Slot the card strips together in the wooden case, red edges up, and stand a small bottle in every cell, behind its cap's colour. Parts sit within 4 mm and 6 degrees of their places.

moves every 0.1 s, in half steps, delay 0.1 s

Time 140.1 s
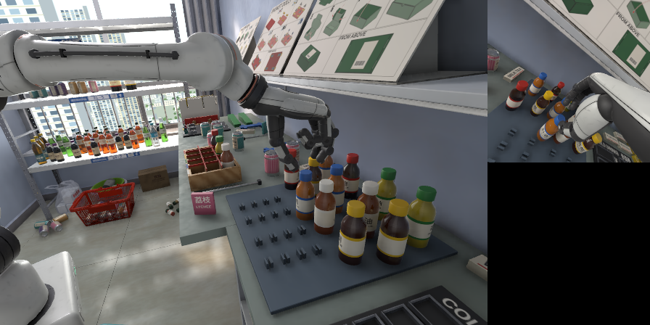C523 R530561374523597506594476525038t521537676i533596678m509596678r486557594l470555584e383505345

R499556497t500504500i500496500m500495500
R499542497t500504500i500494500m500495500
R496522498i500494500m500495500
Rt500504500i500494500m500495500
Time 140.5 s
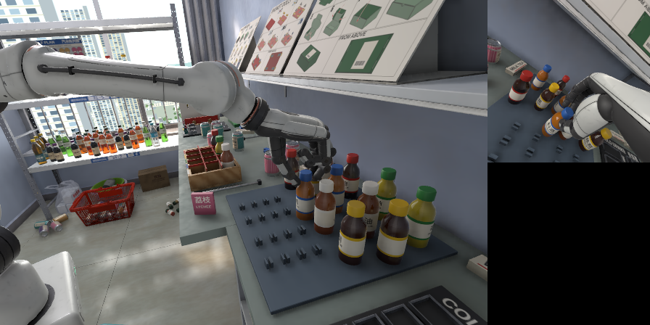C523 R531571374523597506594476525026t521542676i533589678m509589678r486557594l470555584e384505345

Rt500504500i500494500m500495500
R498498499t500499500i500494500m500495500
Rt500503499i500498499m500498499
Rt501511497i499496498m500496498r500501497l501501498
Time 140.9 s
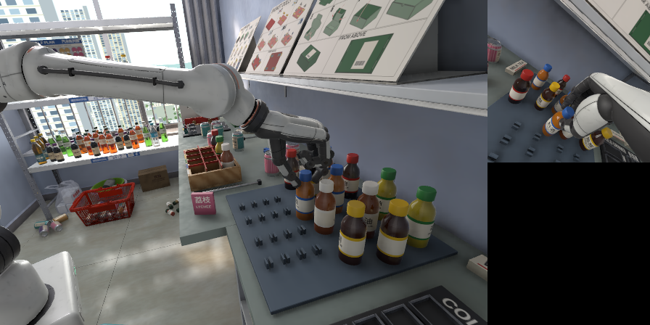C523 R530570374523597506594476525021t521542677i534584679m509585678r486557594l470555584e384505345

Rt502519495i499494497m500494496r500500496l501501496
Rt502519494i499492497m500492496r500500496
Rt502518495i499491497m500491496r500500496l501501496
R498494499r500500496l501501497
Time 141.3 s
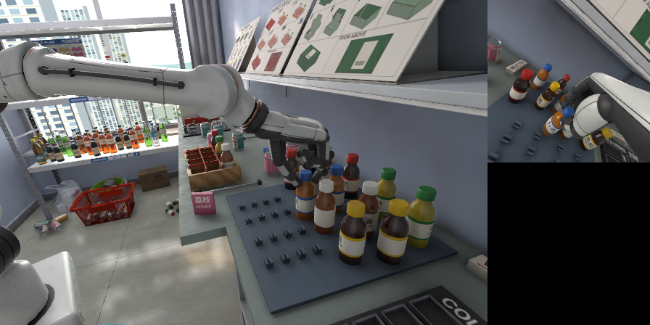C523 R530571374523597506594476525018t522545676i534584678m509585678r486557589l470557580e384505345

R497484501r500501496l500501497
R497474501r500501496l500501497
R497464503
R493458506r499501496l500501497
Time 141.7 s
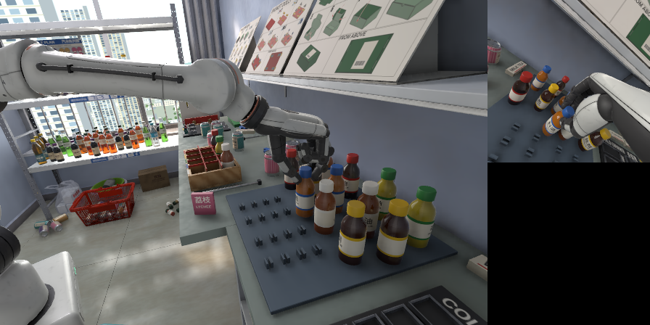C523 R530567374523597506594476525018t522545676i534584678m509585677r486558584l470558576e383505345

R481456520
R469456539r499501497l500501497
R455454557500498500500
R446452567r500502499
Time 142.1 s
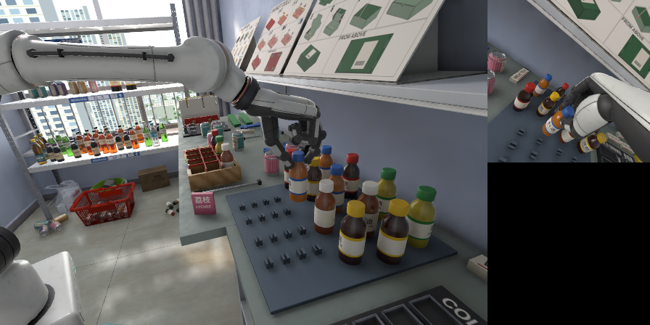C523 R524558382523597507594476526018t522545676i534584678m509585677r486559580l469559572e378503347

R442450571500496500500
R443452574
R443452574500496500500
R443454576501494503500
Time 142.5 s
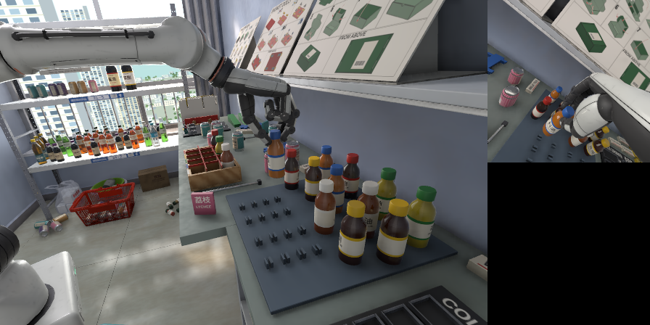C523 R513548398523597507593476528018t522545676i534584678m509585677r486560580l469559572e370501348

R443456576501494503500
R443460576500494500500
R442462578500494500500
R441464580501494503500
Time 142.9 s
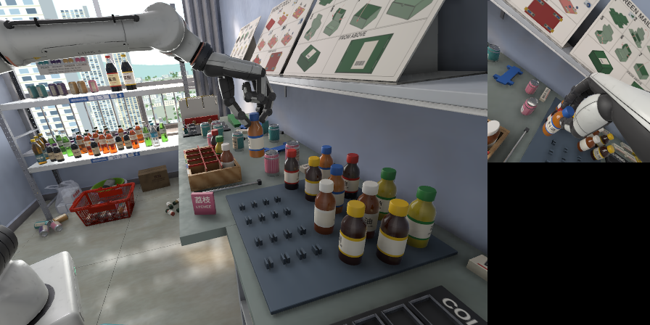C523 R500539415523597508592476532018t522545676i534584678m509585677r486560580l469559572e365500349

R441468580
R440472581502496501500
R441478580502494501500
R441484580
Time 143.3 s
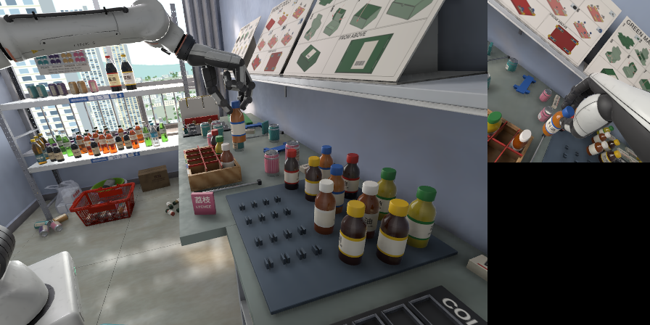C523 R487534433522597509591476534018t522545676i534584678m509585677r486560580l469559572e363500351

R442492578
R448500569500498500500
R459506552
R471508533
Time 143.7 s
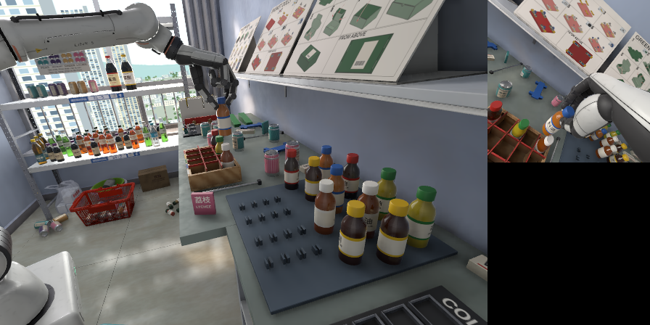C523 R476534448522597508590476535018t522545676i534584678m509585678r486560580l469559572e362500354

R483504515
R495498502502498501500
hold
hold
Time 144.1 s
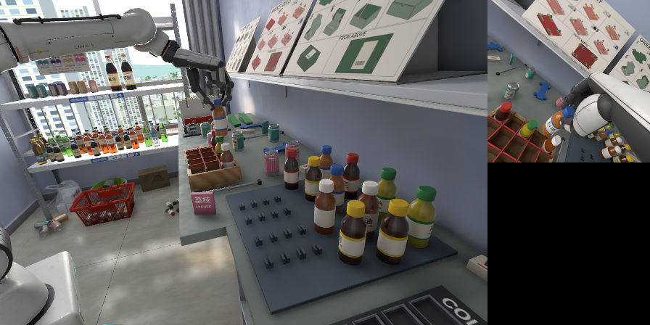C523 R474535451522597509590476536018t522545676i534584678m509585677r486560580l469559572e362500355

hold
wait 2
R498498495
Rt503518495i498491497r500501499
R500496496
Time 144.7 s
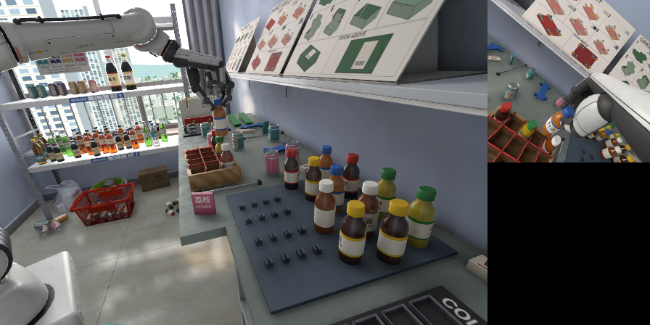C523 R474535450522597509590476536018t522545676i534584678m509585677r486560580l469559572e362500354

hold
hold
R499512497
R500530496
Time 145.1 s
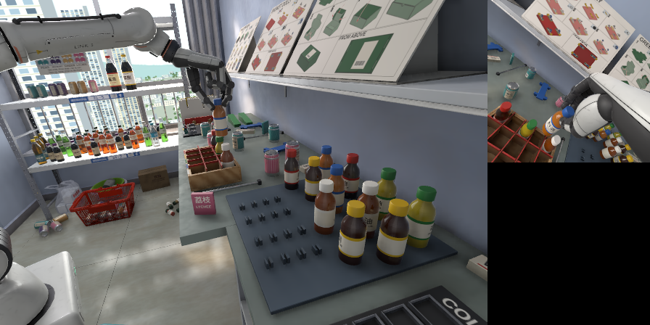C523 R475535450522597509590476536018t522545676i534584678m509585677r486561579l469559572e362500354

R500548496
R499556497
R499562497
R499560497
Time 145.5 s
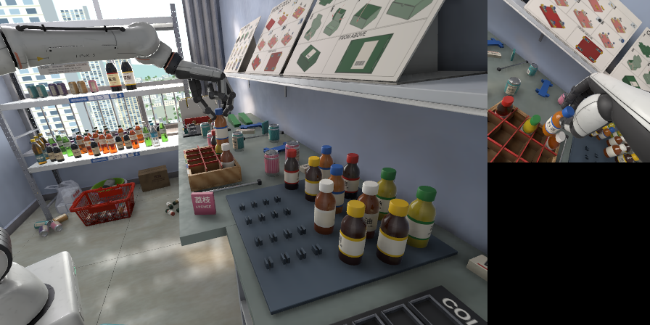C523 R475546450522597509590476536018t522545676i534584678m509585677r486561579l469559572e361500353

R499550497
R499544497
R498546499
R498552499
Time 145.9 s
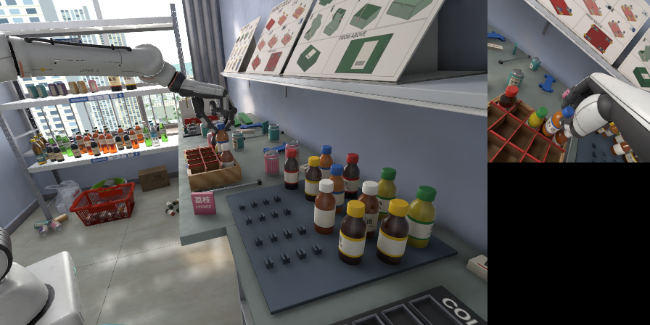C523 R475558450522597509590476536018t522545676i534584678m509585677r486561579l469559572e361500353

R499550497
R499544497
R499532497
R499520497
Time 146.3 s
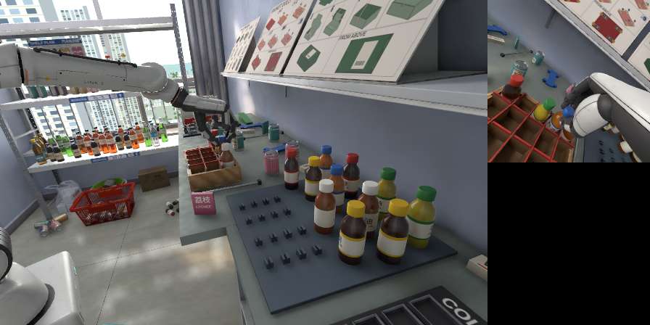C523 R475569450522597509590476536018t522545676i534584678m509585677r486561579l469559572e361500354

R499508497
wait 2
Rt501509498i499496499m499496499
R499500497t500499500i500499500m500499500
Ri500501500m500501500
R499498497t500499500i500501500m500502500
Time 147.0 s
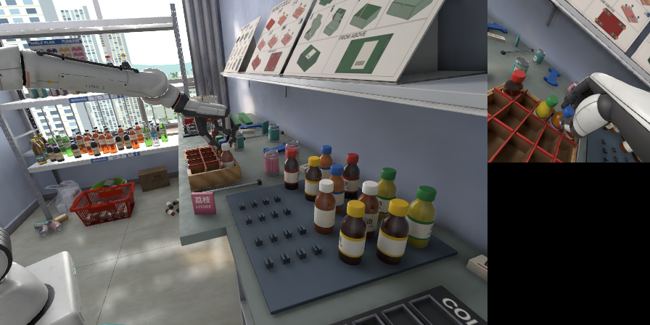C523 R475571450522597509590476536021t522544676i535585678m509586678r486561579l469559572e361500354

R499484497t500499500i500502500m500502500
R499468497t500497500i500503500m500503500
R499456497t500491500i500511500m500509500r500498505l501498505
R500456496t499491500i499510500l500498505
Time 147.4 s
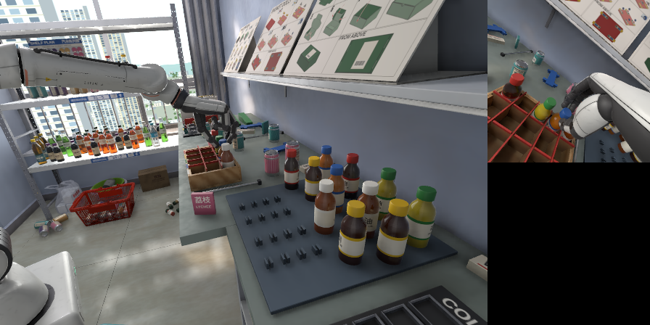C523 R475565450522597509590476536030t522539676i535591678m509591678r486560581l469559573e361500353

R507458488t499496500i499506500m500506500r500498509l501498508
R516460472r500498507l501498506
R532464448r499500505l500500504
R545466428501500498500t500501500r500500503l500500502
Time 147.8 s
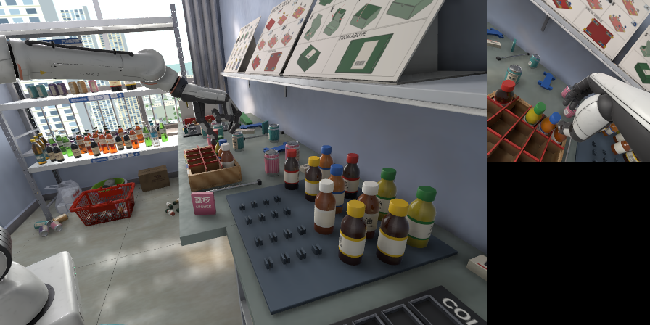C523 R478557444522597509590476536041t521535676i534597678m509597678r486558590l470556582e360500351

R555476414502500494500r500500503l500500502
R558488412503502493500
R558496412503502493500r500499502l501499502
R559498410504502491500
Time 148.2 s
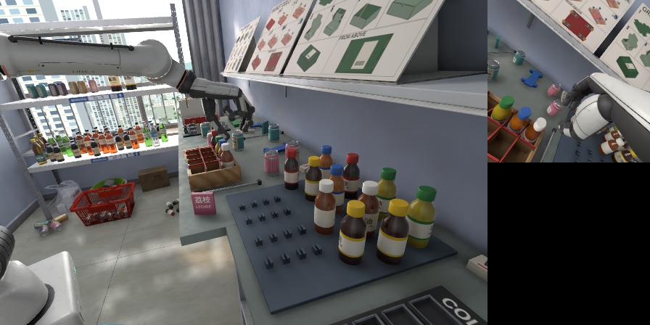C523 R491554426526596511589472535040t521536676i534597678m509597678r486557593l469556584e359499348

R556500411503502488500
R556500411503502488500
R557500409503502488500
R559500410504504486500
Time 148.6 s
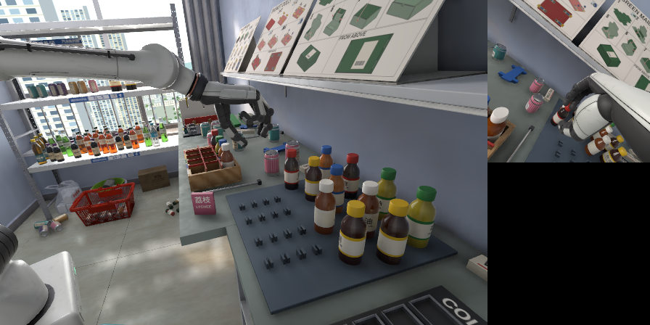C523 R505554407533593514587464534040t521536676i534597678m509597678r486557594l470555585e360499346

R558502412504504486500
R556504411505502489500
R557504409505502489500
R558502412503502488500
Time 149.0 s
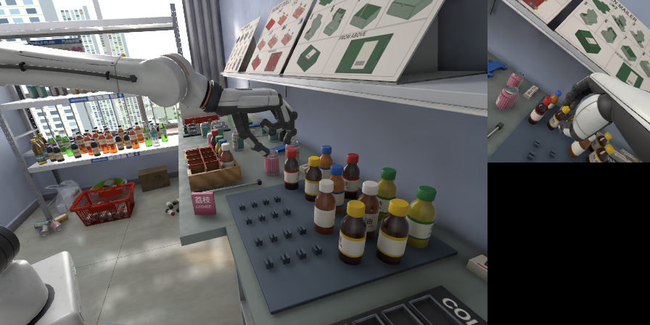C523 R518554387541590516584456531040t521536676i534597678m509597678r486557594l470555585e364500344

R558506412502502490500
R557508413501502492500
R556508417500502494500
R550508426
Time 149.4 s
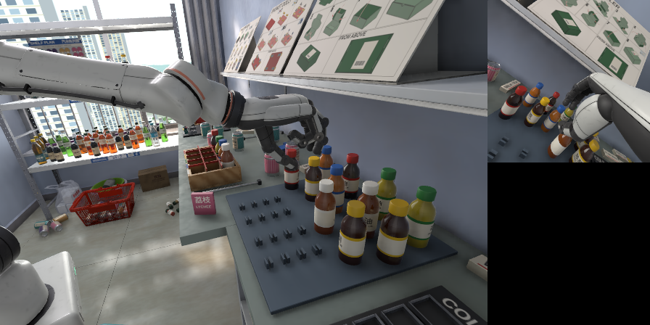C523 R531556368546587517582451530040t521536676i534597678m509597678r486557594l470555585e374502342

R537514446
R523516466
R508510486
R500502496
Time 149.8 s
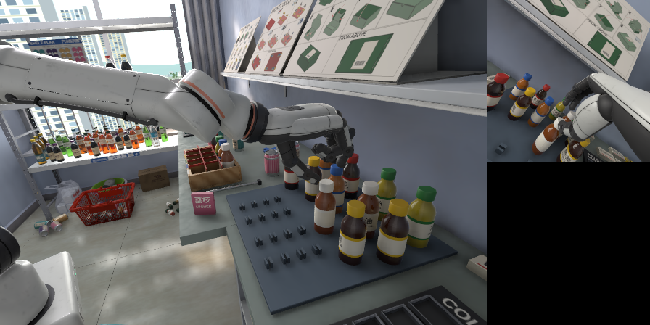C523 R538560360546587517582451530040t521536676i534597678m509597678r486557594l470555585e380504340

R497498501501500498500
hold
R498498499
hold
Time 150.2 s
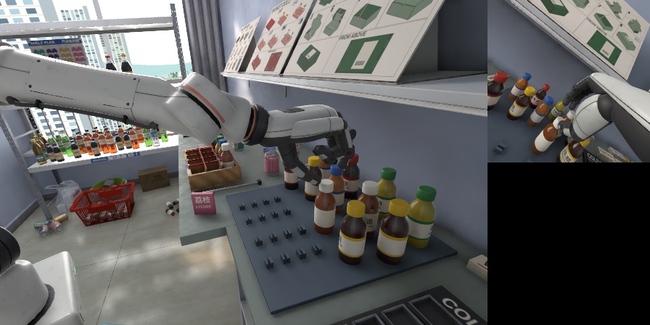C523 R538560360547587517582450529040t521536676i534597678m509597678r486557594l470555585e380504340

hold
R497498501
hold
hold
R497498501
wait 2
R498518499t500504500i500495500m500495500
R497540497
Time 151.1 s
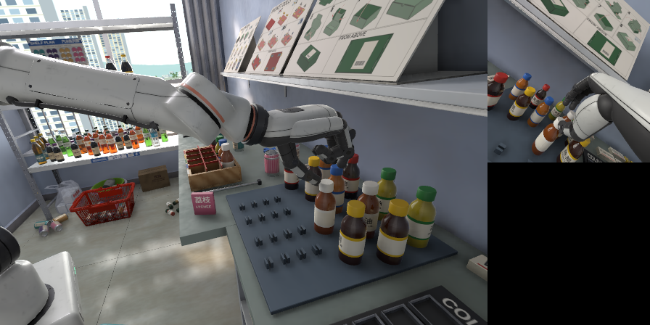C523 R537561360547587517582450529038t522537676i534596678m509596678r486557594l470555585e380504340

R499548497t500504500i500494500m500495500
R498536499t500504500i500494500m500495500
R497518501t500499500i500494500m500495500
R498506499i500494500m500495500
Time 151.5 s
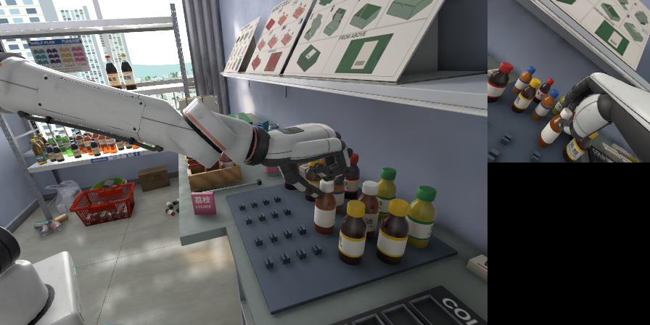C523 R537569360547587517582450529026t522541676i534588678m509589678r486557594l470555585e382505340

Ri500494500m500499500
Ri500494499
Rt500504499i499498499m500497499
Rt501511498i499497498m500494498r500501496l500501497
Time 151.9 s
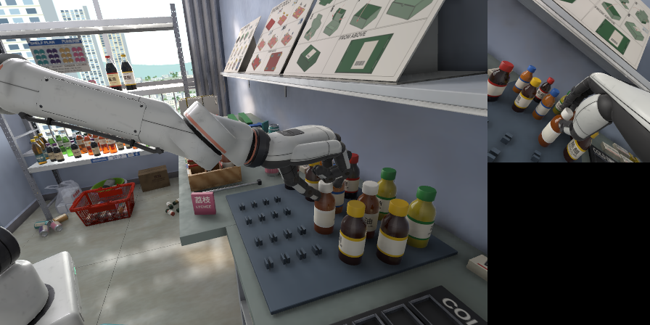C523 R537569360546587517582450529025t521539676i534583678m509587678r486557594l470555585e382505340

Rt501516496i498494498m499492497r500500496l501500496
Rt501513497i499494498m499494498r500500496l501501496
Ri499493498r500500496l501501496
R497494501m500494498r500500496
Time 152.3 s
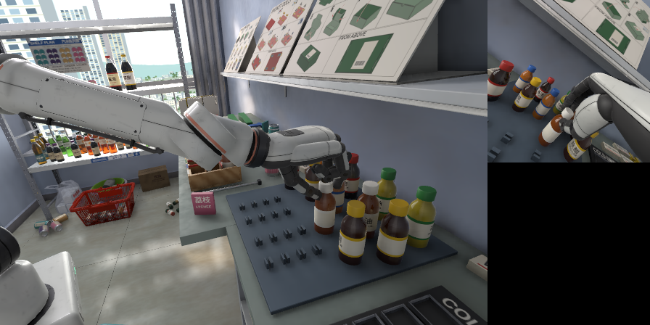C523 R537569360546587517582451529021t521542676i534583678m508586678r486557589l470556580e382505340

R497482501r500501496l500501497
R497466501r500501496l500501497
R491456505t501514496m500494497r499501496l500501497
R482454512t501516496i499493498m500493497r499501496l500501497
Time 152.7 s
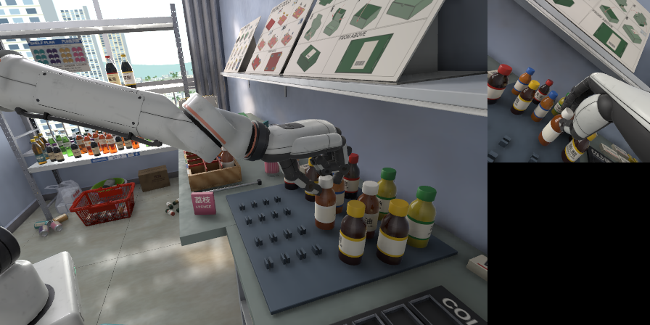C523 R537564360546587517582451529021t522541676i534582678m509585678r486558583l470558575e380504340

R467452527t501518496m500492497l500501497
R449452544500502500500i498492497r500502498l500501498
R437448558t501518495r500502498
R431448562499504502500
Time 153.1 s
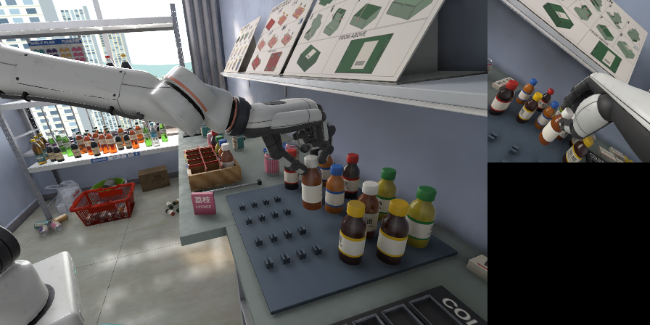C523 R528554369547587517582450528020t521542676i534582678m509585678r486560580l469559573e369501342

R428450565498504504500
R427454567498504504500
R433462563498504504500
R438468561498504504500
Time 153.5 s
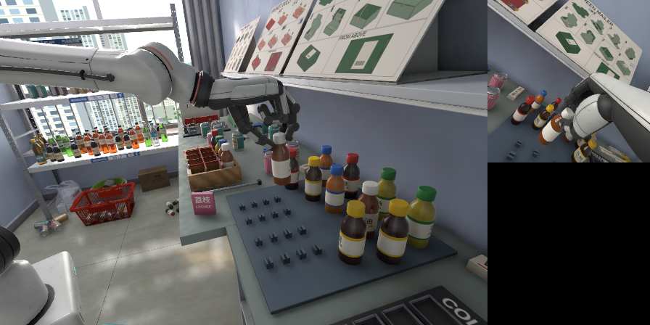C523 R513545383546587515583451526020t522542676i533582678m509585678r486560580l469559572e355499343

R438474561
R440476562498504504500
R436478565500504504500
R432478569500504504500
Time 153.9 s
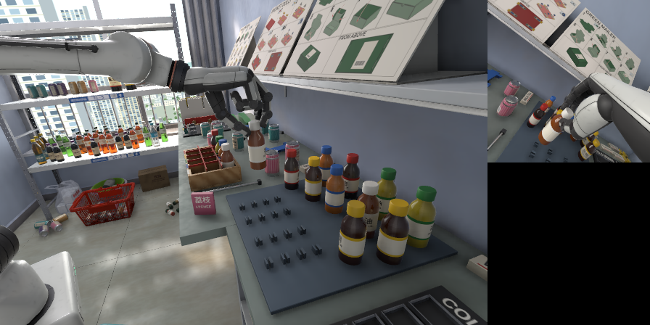C523 R499540397545588513585453523020t522542676i533582678m509585678r486560580l469559572e346499341

R428480574498504504500
R427482576499504502500
R429482577501504503500
R429484579500504504500
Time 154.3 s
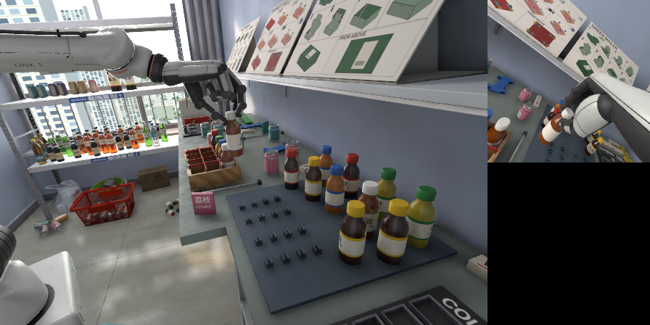C523 R484536413545589511586454520020t522542676i533582678m509585678r486560580l469559572e341499337

R429484579
R431486573
R438490567500500504500
R457496551
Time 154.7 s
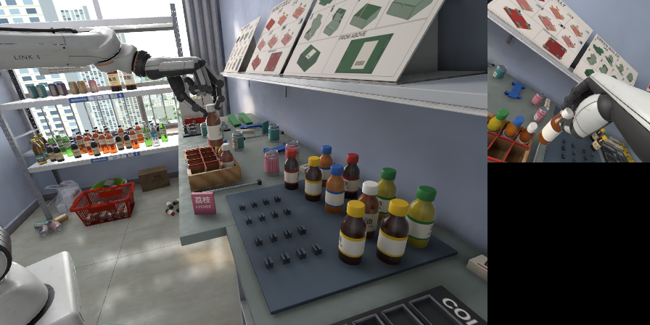C523 R469533429544589510587455519020t522542676i533582678m509585678r486560580l469559572e343499335

R475500535i499493498r499501499
R489502515
R497500503
R499498497500500500500
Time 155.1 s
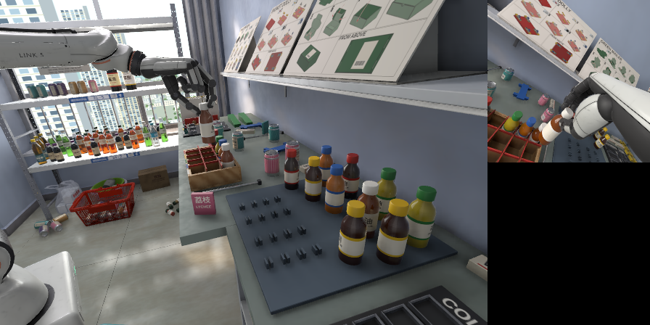C523 R465533434543590510588456519020t522542676i534582678m509585678r485561579l469559572e345499336

hold
hold
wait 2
R501500498
hold
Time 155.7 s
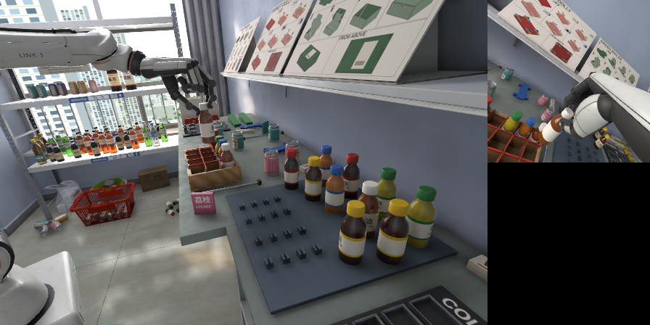C523 R465533434543590510588455519020t522542676i534582678m509585678r485561579l469559572e345499336

hold
hold
R500514500
R499530502
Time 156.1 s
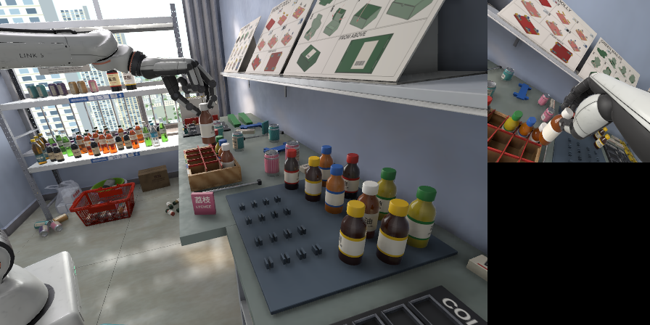C523 R465535434543590510588455519020t522542676i534582678m509585678r485561579l469559572e345499336

R499548502
R500556500
R500564500
R498562499
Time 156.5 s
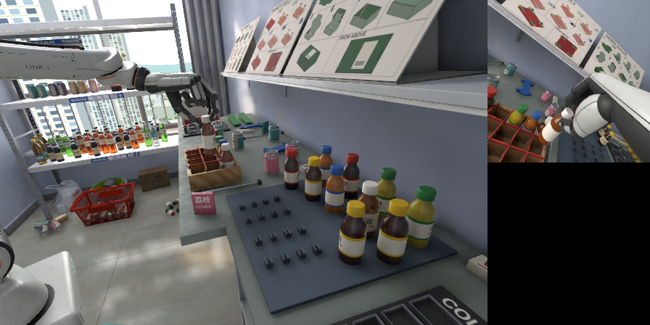C523 R466547434543590510588456519020t522542676i534582678m509585678r485561579l469559572e345499336

R498552499
R499544497
R499548497
R501552498
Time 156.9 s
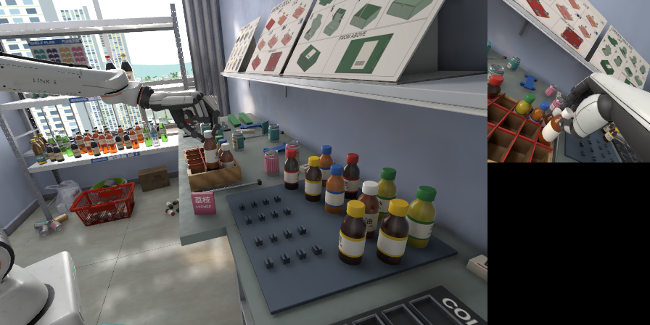C523 R465559434543590510588456519020t522542676i534582678m509585678r485561579l469559572e346499337

R500552500498500499500
R500544500
R498534499
R499520497
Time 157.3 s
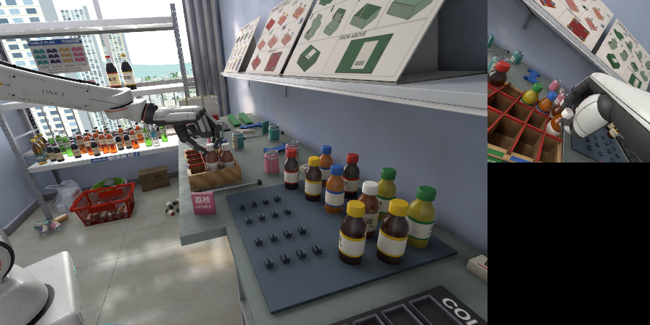C523 R465569434544589509587455519020t522542676i534582678m509585678r485561579l469559572e347499339

R499508497
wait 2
Rt500508498i499496499m500495498
Rt500499500i500499500m500499500
Ri500501500m500501500
R501500498t500498500i500502500m500501500
R501490498t500498500i500502500m500502500
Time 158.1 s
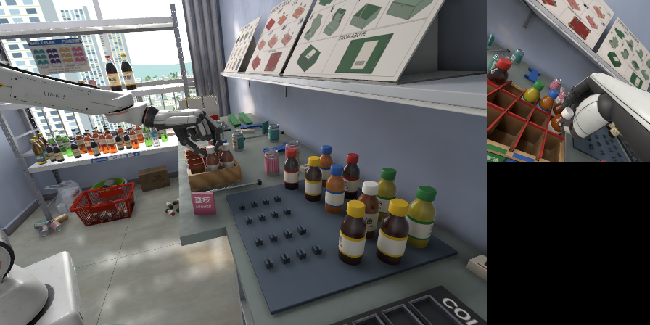C523 R465570434544589509587455519023t522541676i534585678m509588678r485561579l469559572e347499339

R499476497t500497500i500502500m500502500
R499466497t500492500i500512499m500510499r500500504l501498504
R501466498t500492500r500498505l500498504
R506468496t500496500i499508500m500506500r500497510l501498508
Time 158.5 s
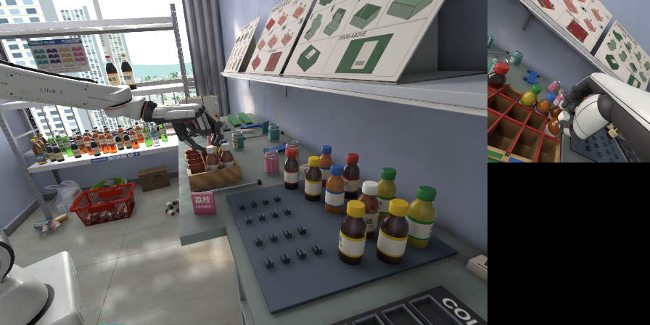C523 R465564434544589509587455519041t522533676i534595677m509596677r485560583l469557575e346499338

R513468490t500501501
R527468483t500504500r500501505
R545470475t500503500r500500503l500500502
R566480471501502498500r500500503l500500502
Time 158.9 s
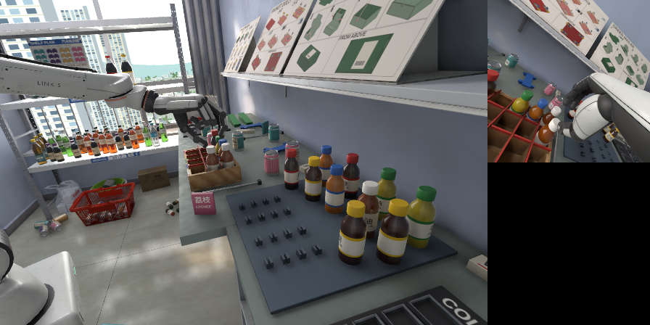C523 R471557431543590509588456519041t522535676i533597678m509597678r486558591l469556582e346499339

R585488466502504496500l500500502
R596494466502506496500r500499502
R601498464502508494500l501499501
R601502464503510493500l501499501
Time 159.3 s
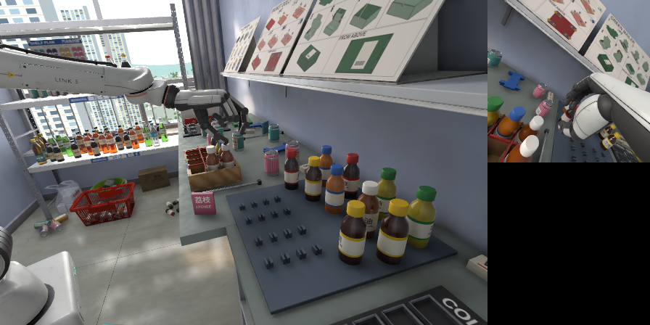C523 R492556424545589508588455516040t522536676i533597678m509597678r486557594l469556584e354499346

R600502463501510492500
R599500465500508494500
R599500465500508494500
R594502465
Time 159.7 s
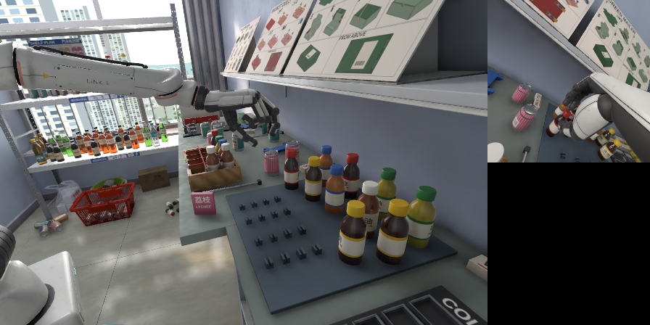C523 R514557417547588506587452510040t522536676i533597678m509597678r486557594l470555584e367501352

R584504470
R561510478
R538512486
R518506492
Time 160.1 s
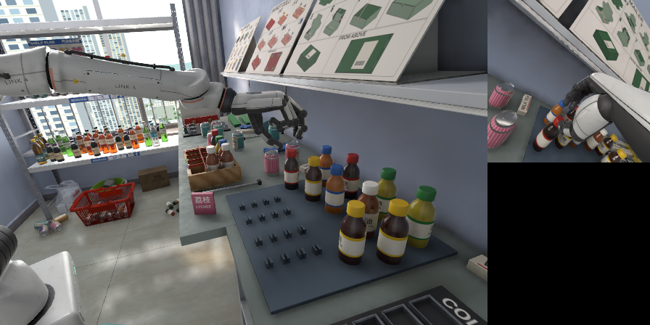C523 R528559412548588505587452510040t522536676i533597678m509597678r486557594l470555584e377504355

R503500497502502496500
hold
hold
R497520503t500502500i500497500m500497500
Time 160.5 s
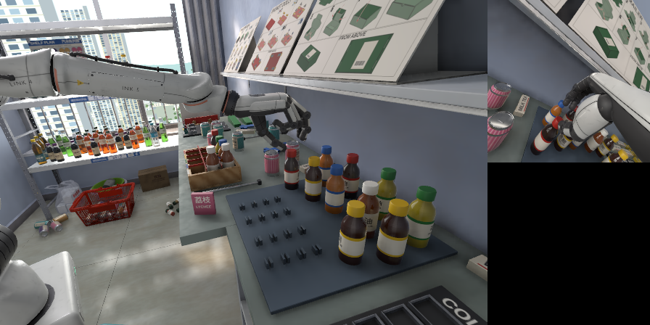C523 R529560412549587505586450509040t522536676i533597678m509597678r486557594l470555584e377504355

R496542505t500504500i500495500m500495500
R497548503i500495500m500495500
R498536499t499504500i500495500m500495500
R496520498t499503500i500495500m500495500
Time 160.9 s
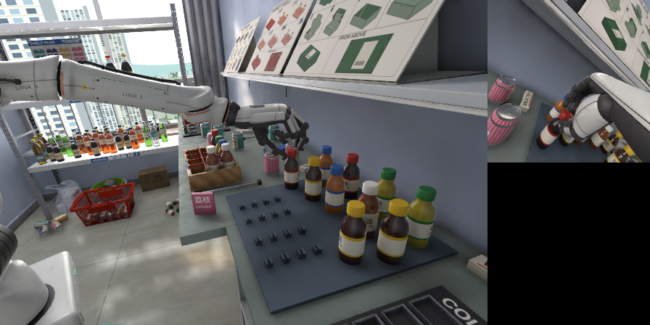C523 R528569413549587505586450509030t522540676i533591678m509592678r486557594l470555584e379505356

Rt500504500i500495500m500495500
R498498499t500498500i500495500m500495500
Ri500498500m500500499
Rt501507498i500498499m499497498r500500498l501500499
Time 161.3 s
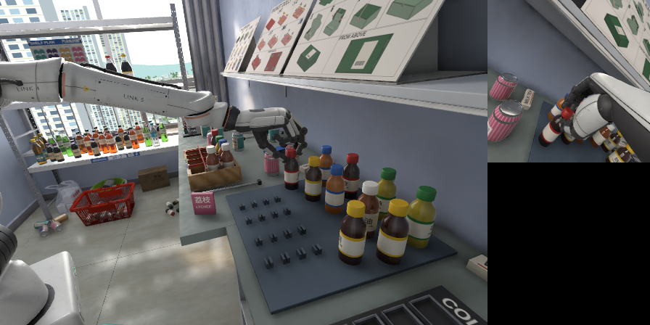C523 R528569413549587505586450509026t521540676i534586678m509588678r486557594l470555584e379505356

Rt501516496i499496498m499495497r500500496l501501496
Rt502520495i499493497m499491497r500500496
Ri499492498m500491497r500500496l501501496
Rt502516496r500500496l501501497
